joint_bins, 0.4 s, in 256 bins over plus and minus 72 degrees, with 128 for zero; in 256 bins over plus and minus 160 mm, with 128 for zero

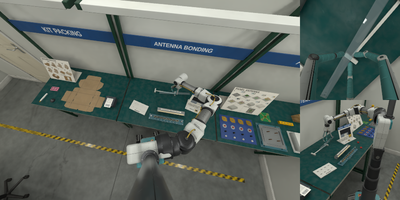R joints 75 58 -96 87 84 -69 41, 586 -412 64, 1 5 -100, 98 -18 0, 30, tips 0 -24 199, 17 10 199, -17 10 198. Torso joints 458. Base. Camera 40 -21 1160, 41 -6 -91, -16 -99 -1

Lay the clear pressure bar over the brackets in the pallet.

129 135 123 160 117 126 162 21 128 128 128 128 128 128 128 128 128 129 128 128 128
